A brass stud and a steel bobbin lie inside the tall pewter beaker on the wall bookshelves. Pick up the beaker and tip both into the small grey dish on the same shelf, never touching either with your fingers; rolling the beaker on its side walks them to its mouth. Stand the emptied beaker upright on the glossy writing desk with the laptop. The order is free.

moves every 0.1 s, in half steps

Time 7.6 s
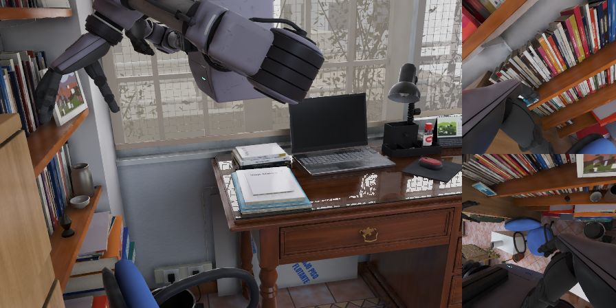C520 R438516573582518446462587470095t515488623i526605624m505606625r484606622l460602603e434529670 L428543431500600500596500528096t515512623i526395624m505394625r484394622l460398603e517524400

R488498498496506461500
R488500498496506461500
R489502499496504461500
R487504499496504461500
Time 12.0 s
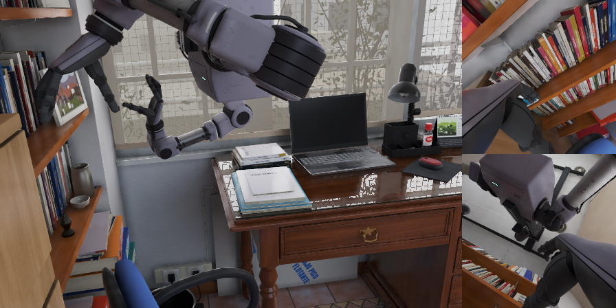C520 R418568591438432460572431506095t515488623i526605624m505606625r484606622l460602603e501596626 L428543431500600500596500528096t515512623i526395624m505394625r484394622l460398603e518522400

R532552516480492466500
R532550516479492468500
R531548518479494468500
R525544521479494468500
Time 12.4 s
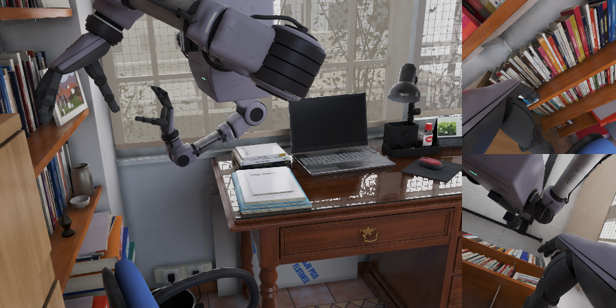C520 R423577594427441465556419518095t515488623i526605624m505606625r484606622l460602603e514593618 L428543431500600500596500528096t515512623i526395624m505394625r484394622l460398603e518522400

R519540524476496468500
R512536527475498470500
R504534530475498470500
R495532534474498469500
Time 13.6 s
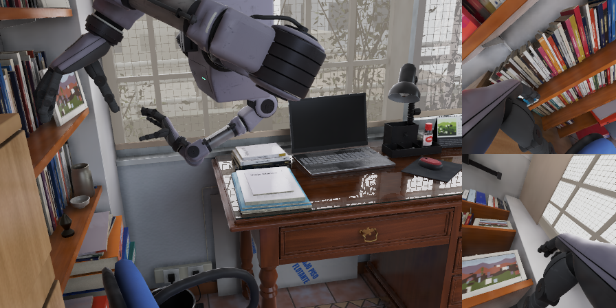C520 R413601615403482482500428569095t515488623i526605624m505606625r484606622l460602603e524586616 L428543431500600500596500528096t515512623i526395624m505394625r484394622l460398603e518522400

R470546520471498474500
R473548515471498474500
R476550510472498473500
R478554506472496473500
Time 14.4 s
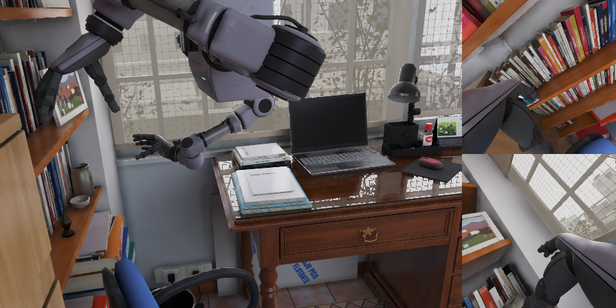C520 R404625617403510479477467591095t515488623i526605624m505606625r484606622l460602603e522586621 L428543431500600500596500528096t515512623i526395624m505394625r484394622l460398603e518522400

R495558481472494473500
R497556477473494475500
R499552474474494476500
R500544472475494479500
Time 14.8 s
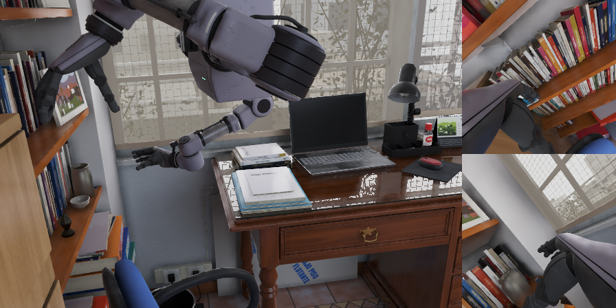C520 R404637612406522472470490595095t515488623i526605624m505606625r484606622l460602603e521586622 L428543431500600500596500528096t515512623i526395624m505394625r484394622l460398603e518522400

R499532477482494483500
R500522484488494489500
R500512491494496494500
hold
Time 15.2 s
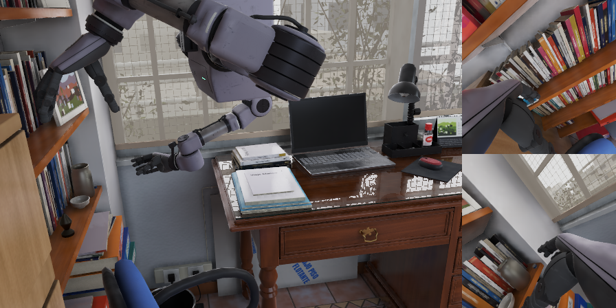C520 R404641609409525468466500594095t515488623i526605624m505606625r484606622l460602603e520586623 L428543431500600500596500528096t515512623i526395624m505394625r484394622l460398603e518522400

hold
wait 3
R501500503
hold
hold
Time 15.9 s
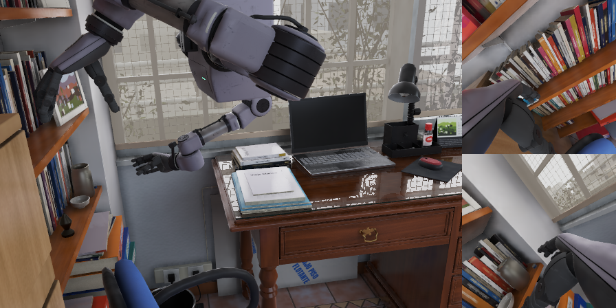C520 R404641609409526468466500594095t515488623i526605624m505606625r484606622l460602603e520586624 L428543431500600500596500528096t515512623i526395624m505394625r484394622l460398603e518522400

hold
R487502502499500502500
R472504505498498503500
R448508510496498507500
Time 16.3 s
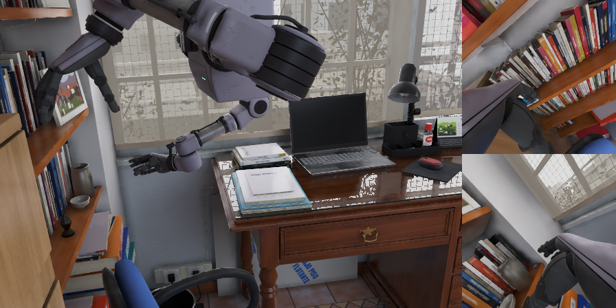C520 R400641610409524467466500594095t515488623i526605624m505606625r484606622l460602603e517587625 L428543431500600500596500528096t515512623i526395624m505394625r484394622l460398603e518522400

R431512516496496511500
R416512519495496513500
R410514521495496513500
R410514521495496513500
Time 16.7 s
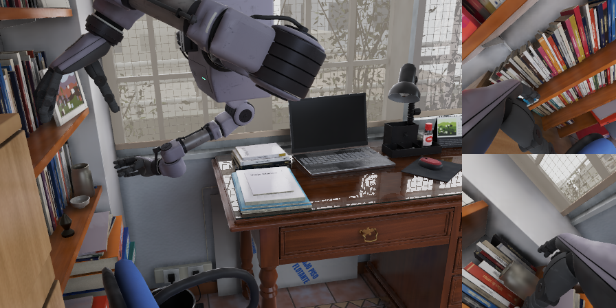C520 R383644614408513463463500593095t515488623i526605624m505606625r484606622l460602603e503595627 L428543431500600500596500528096t515512623i526395624m505394625r484394622l460398603e518522400

R422512516496498511500
R439510514495498509500
R461508508497500505500
R484504505499500502500
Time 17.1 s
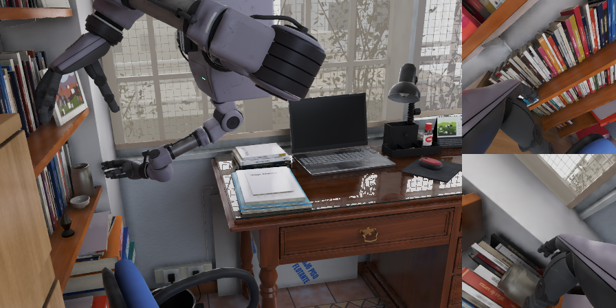C520 R372645616408507461461500592095t515488623i526605624m505606625r484606622l460602603e492600625 L428543431500600500596500528096t515512623i526395624m505394625r484394622l460398603e518522400

hold
hold
R500502500
hold
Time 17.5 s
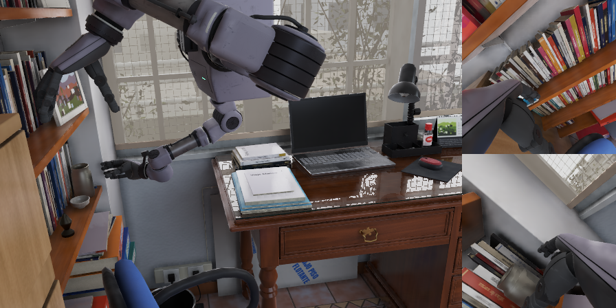C520 R371645616408507461461500592095t515488623i526605624m505606625r484606622l460602603e491600625 L428543431500600500596500528096t515512623i526395624m505394625r484394622l460398603e518522400

R498500499
R490500497499500502500
R479502493
R460506485497500505500
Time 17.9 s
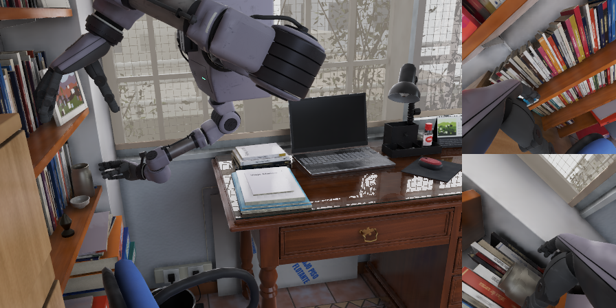C520 R368646615408506461461500592095t515488623i526605624m505606625r484606622l460602603e490601624 L428543431500600500596500528096t515512623i526395624m505394625r484394622l460398603e518522400

R446506479498500508500
R439506475498500508500
R442506477497500505500t500502501i500499501m500498500r500498500l500499501
R452504480t500505501i500495501m500495500r500495500l501497502
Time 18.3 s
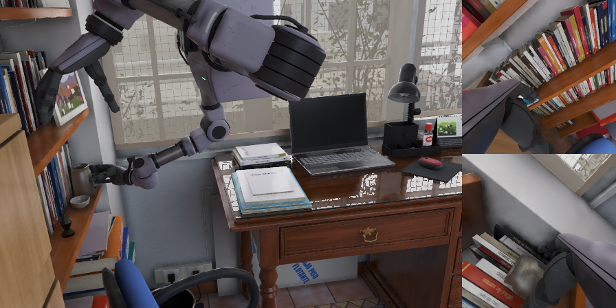C520 R356647610408500461461500592095t515489623i526604625m505605625r484605622l460601604e479606615 L428543431500600500596500528096t515512623i526395624m505394625r484394622l460398603e518522400

R461502483499502502500t500504501m500495500
R474500490t500503501i500499500m500499500r500496500l501497501
R483502493t500508501i500501499m500499500
R492500498t500501500i501506498m500498500r500499500
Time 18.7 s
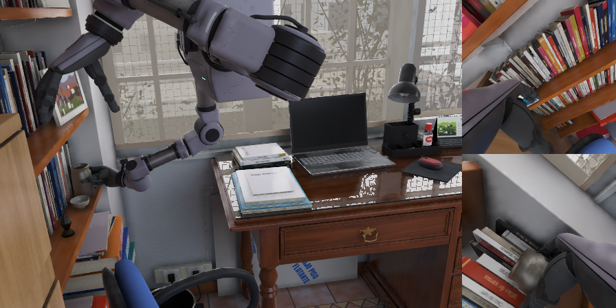C520 R351647608408499462462500592087t515497625i525596627m505602625r484600622l462595607e474607612 L428543431500600500596500528096t515512623i526395624m505394625r484394622l460398603e518522400

Ri500504499m500499500
Rt500503500i500503499m500498500
R500500500t500501500i500504499m500498500r500498500l501497501
Rt500504500i500501499m500495500r500495500l501494502
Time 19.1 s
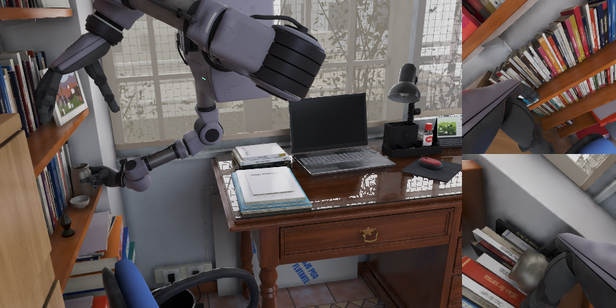C520 R351647608408500462462500592085t515498625i525597627m505600625r484600622l462593608e473608611 L428543431500600500596500528096t515512623i526395624m505394625r484394622l460398603e518522400

Rt500505500i500498499m500492500r501492500l502492502
Rt500509500i499493499m500490500r501490500l501497500
Rt500510499i499491499m500489500r501490500l499504499
Rt500497499i499491499m500489500r501490500
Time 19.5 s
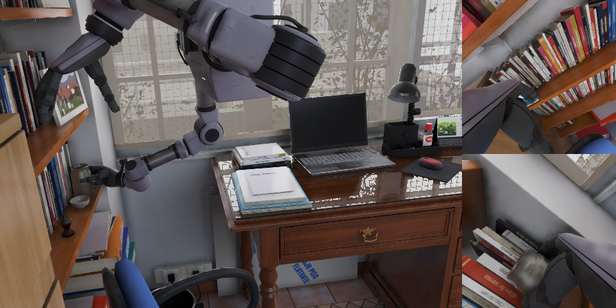C520 R351647608408500462462500592070t516504624i524590625m505588625r486588622l464586610e473608611 L428543431500600500596500528096t515512623i526395624m505394625r484394622l460398603e518522400

Rt499495500i499490500m500495500r500499500
Rt500509501i500499501m500501500l500501500
Rt502527500i500495501m500501500r500498500
Rt502535497i499490500m500494499r500496500l500498500
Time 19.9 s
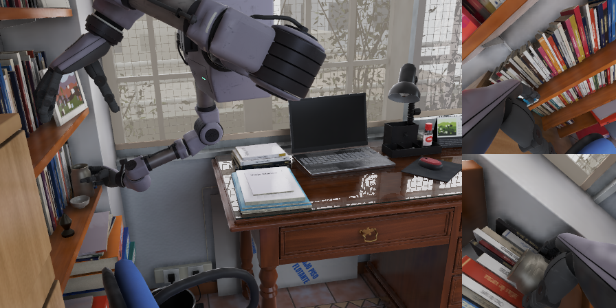C520 R351647608408500462462500592067t515505625i524587626m505588626r486588622l463588609e473608611 L428543431500600500596500528096t515512623i526395624m505394625r484394622l460398603e518522400

Rt501532496i499483499m500488498l500498501
hold
Rl500498500
Rl500499500
Rr500494500
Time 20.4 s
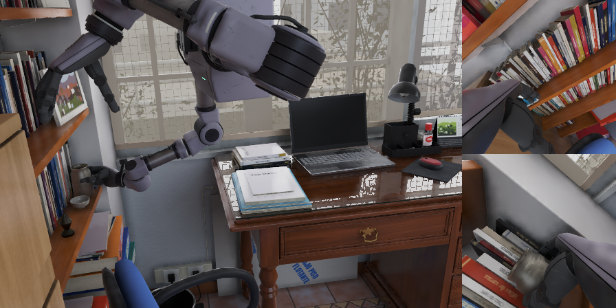C520 R351647608408500462462500592065t515505625i524586626m505587625r486588622l464586610e473608611 L428543431500600500596500528096t515512623i526395624m505394625r484394622l460398603e518522400

Rl500499500
R500492500
R500482500
R500466500503500499500
R500460500506498501500
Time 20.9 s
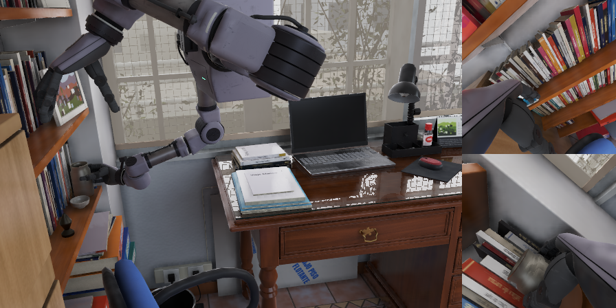C520 R351643608408500462462500592065t514505625i524586626m505587625r486588622l464585610e475607614 L428543431500600500596500528096t515512623i526395624m505394625r484394622l460398603e518522400

R502466501515498502500
R502480501523500504500
R502492501532500504500
R502502501536500506500
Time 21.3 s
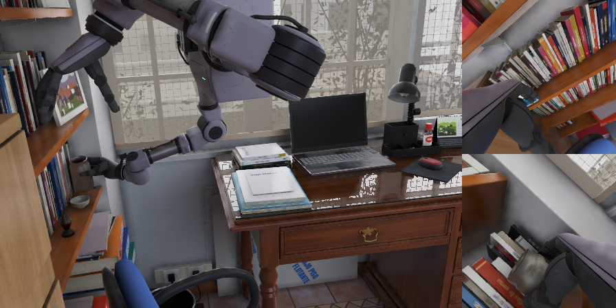C520 R352639608408504462461485591065t514505625i524586626m505586625r486588622l464585610e476606615 L428543431500600500596500528096t515512623i526395624m505394625r484394622l460398603e518522400

R502506501536500506500
R503506499536500506500
R503504499536500504500
R501506498536500504500t503532496l500498500
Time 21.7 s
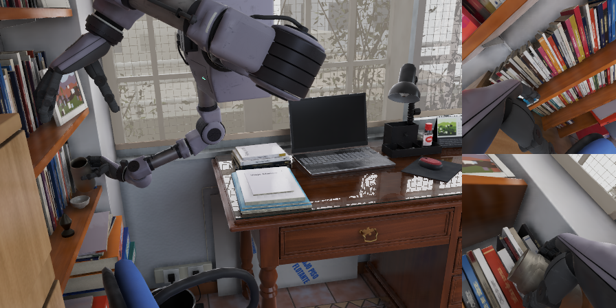C520 R352640608408511463462460584065t514505625i524585626m505586625r486587622l464585610e475607612 L428543431500600500596500528096t515512623i526395624m505394625r484394622l460398603e518522400

R501508498536500504500
R500508496537500507500
R501508494537500507500
R499506493536500506500
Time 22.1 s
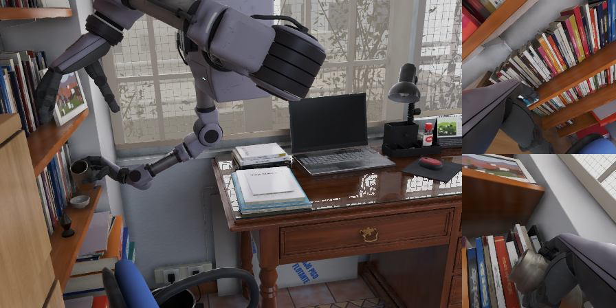C520 R352642607407516467464438570065t515505625i524585626m505586625r486587622l464584609e473608609 L428543431500600500596500528096t515512623i526395624m505394625r484394622l460398603e518522400

R501508494536502504500
R500506496536502504500
R501506494536500504500
R499506493536500504500
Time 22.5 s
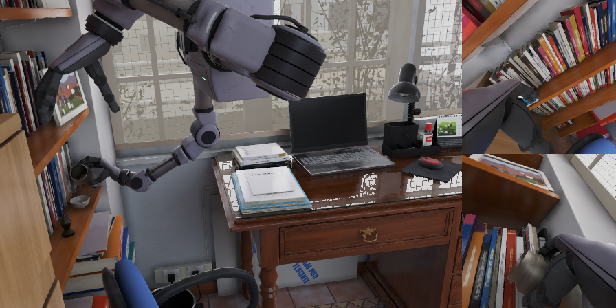C520 R353644606406521472467421552065t515505625i524585626m505586625r486587622l464584609e470608607 L428543431500600500596500528096t515512623i526395624m505394625r484394622l460398603e518522400

R501506494536500506500
R499506493532500504500
R500504496524500502500
R501502498515500502500
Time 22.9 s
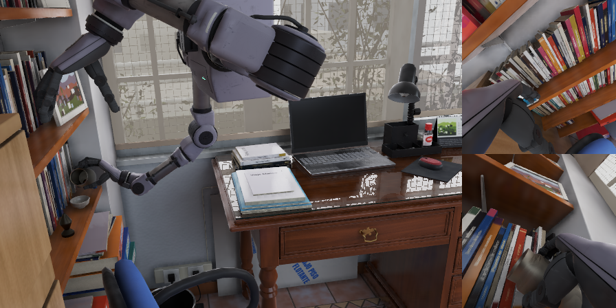C520 R353645605406524478469411533065t516505625i524585626m505586625r486587622l464584609e468609607 L428543431500600500596500528096t515512623i526395624m505394625r484394622l460398603e518522400

R501500498508500502500
hold
hold
hold
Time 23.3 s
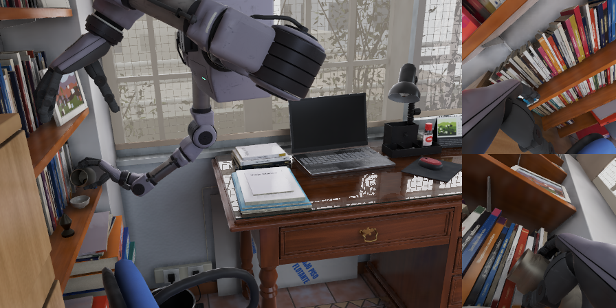C520 R353646605405524479470409529065t516505625i524585626m505586625r486587622l464584609e468609607 L428543431500600500596500528096t515512623i526395624m505394625r484394622l460398603e518522400

R500500500504500500500
R499500497511500501500
R499500493521500503500t500532496r501494500l499498500
R500500488530500503500
